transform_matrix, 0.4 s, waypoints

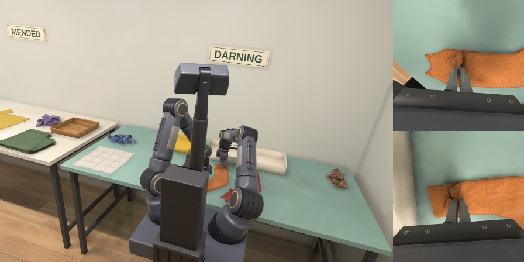R 605 -19 27, 0 1 -100, -98 -21 0, 4. L 359 58 26, 0 0 -100, 74 -68 0, 5. Base. Camera -789 -181 861, 89 22 -40, 28 -96 8
right matrix: 0.212 -0.977 0.001 0.605 -0.977 -0.212 0.007 -0.019 -0.007 -0.002 -1.000 0.027; gripper: 0.004
left matrix: 0.677 0.736 -0.002 0.359 0.736 -0.677 -0.002 0.058 -0.003 0.000 -1.000 0.026; gripper: 0.005
base: 0.000 0.000 0.000

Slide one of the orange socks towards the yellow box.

right matrix: 0.212 -0.977 0.001 0.604 -0.977 -0.212 0.007 -0.018 -0.007 -0.003 -1.000 0.019; gripper: 0.005
left matrix: 0.677 0.736 0.000 0.359 0.736 -0.677 -0.003 0.058 -0.002 0.002 -1.000 0.019
